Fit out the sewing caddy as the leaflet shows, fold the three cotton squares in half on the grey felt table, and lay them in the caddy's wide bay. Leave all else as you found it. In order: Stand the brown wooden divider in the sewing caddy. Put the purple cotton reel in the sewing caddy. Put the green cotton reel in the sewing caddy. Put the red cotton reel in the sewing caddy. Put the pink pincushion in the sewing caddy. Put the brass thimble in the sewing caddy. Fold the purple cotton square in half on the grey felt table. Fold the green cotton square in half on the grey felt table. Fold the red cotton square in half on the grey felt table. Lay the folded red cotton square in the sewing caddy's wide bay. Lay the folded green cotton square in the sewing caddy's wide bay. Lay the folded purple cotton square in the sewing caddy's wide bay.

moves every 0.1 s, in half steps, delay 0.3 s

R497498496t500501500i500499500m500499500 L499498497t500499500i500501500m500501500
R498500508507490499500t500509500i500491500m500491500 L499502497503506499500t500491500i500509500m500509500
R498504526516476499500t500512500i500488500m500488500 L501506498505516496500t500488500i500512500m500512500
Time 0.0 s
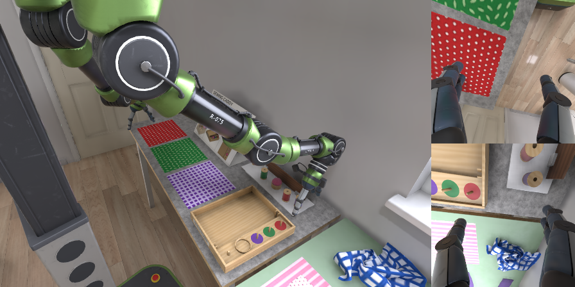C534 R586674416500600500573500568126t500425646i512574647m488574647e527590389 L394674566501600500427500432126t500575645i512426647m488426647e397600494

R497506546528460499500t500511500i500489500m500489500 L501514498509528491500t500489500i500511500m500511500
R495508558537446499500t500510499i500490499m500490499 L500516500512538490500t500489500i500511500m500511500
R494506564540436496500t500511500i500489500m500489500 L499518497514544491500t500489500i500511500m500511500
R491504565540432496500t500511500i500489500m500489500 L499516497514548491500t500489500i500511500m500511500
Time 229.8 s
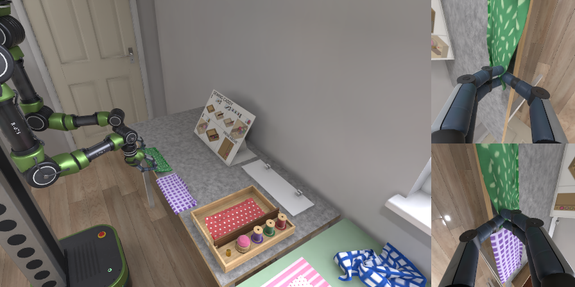C534 R422698495557575533565434538000t500493647i512504648m488505647e348638417 L397697537557575533435566463000t500507643i512493645m488493645e292638512

hold
hold
hold
R496500498
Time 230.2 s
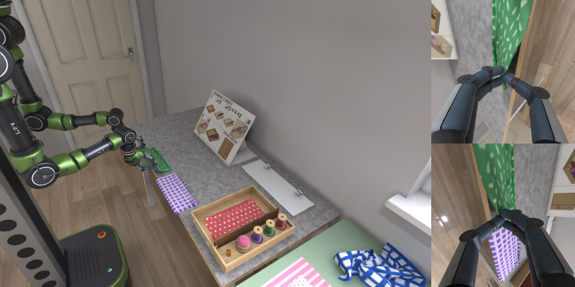C534 R422697496558574534564433537000t500493647i512504648m488505647e347638416 L398697537558574533436567463000t500507643i512493645m488493645e292638512

L497500501
hold
R498498499
hold
hold
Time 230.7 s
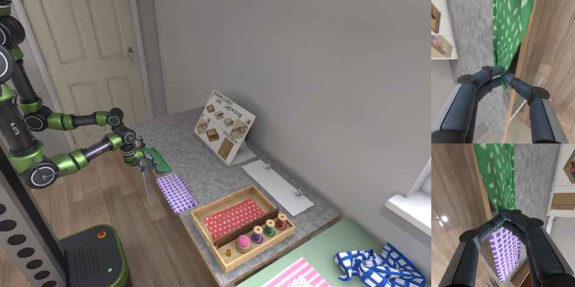C534 R422697495558574533564433537000t500493647i512504648m488505647e347638416 L398696537558574533436567463000t500507643i512493645m488493645e292638512

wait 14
R493510496 L495510497
R487522491 L491520495
R482534486 L488530494
R481538484 L488534494
R484536487 L489534494500498500500
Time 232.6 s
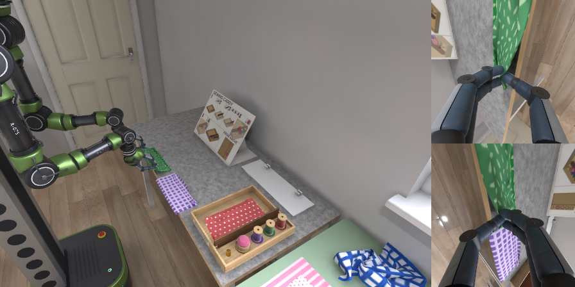C534 R422697495558574534564433537000t500493647i512504648m488505647e347638416 L398697538558574533436567463000t500507643i512493645m488493645e291638512

R488534489i500492497m500493497 L493532496
R494524495501500498500t500505497i500496498m500497498 L495522497
R496514498503500495500t500502498i500499498m500499498
R496508498506500492500t500491499i500511499m500510499
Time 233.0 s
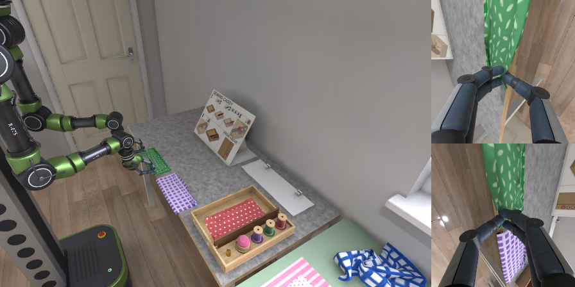C534 R419703493558574533564433537000t500493647i512504648m488505647e345638414 L396702537558574534436567463000t500507643i512493645m488493645e290638512

R495508497508500488500t500498499i500504499m500502499
R496510498509500487500t500490500i500511500m500510500
R498510499508500484500t500486500i500515500m500515500
Rt500485500i500516500m500516500
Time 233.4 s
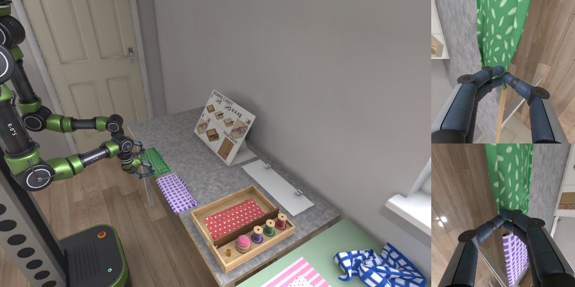C534 R419706493559573534563431537000t500492645i512506647m488507646e345638413 L396705537558574534436567462000t500507643i512493645m488493645e290638512

Ri500511500
R498500499
hold
hold
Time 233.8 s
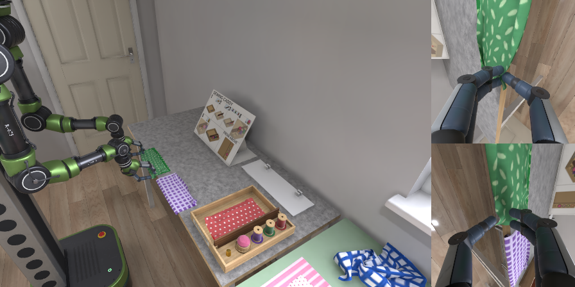C534 R418707493565567537558425534027t500477645i512521647m488521646e343637410 L395705536558574534436567462000t500507643i512493645m488493645e290638512

hold
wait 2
R509504505504500497500
R518508509505500494500
R526508516506500492500
